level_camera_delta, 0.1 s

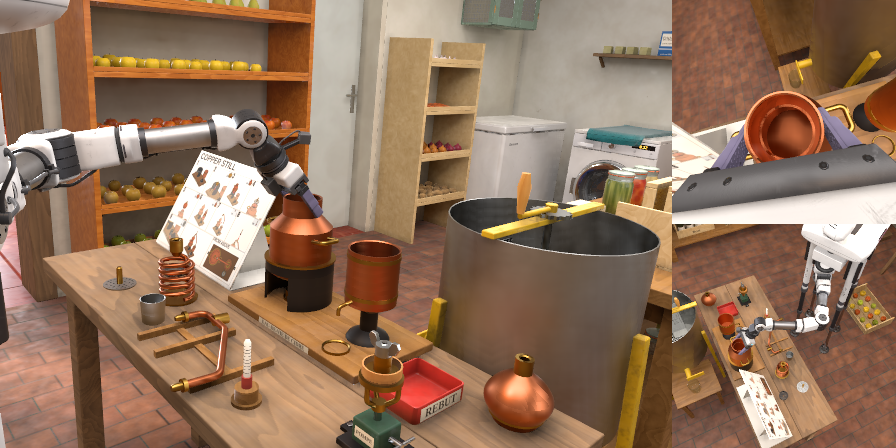R -50 329 1236, 50 77 38, 60 0 -80, 86. Base. Camera 567, 2 28 96, 100 -6 0

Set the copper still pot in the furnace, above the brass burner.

R499500499500500500522 B500500500
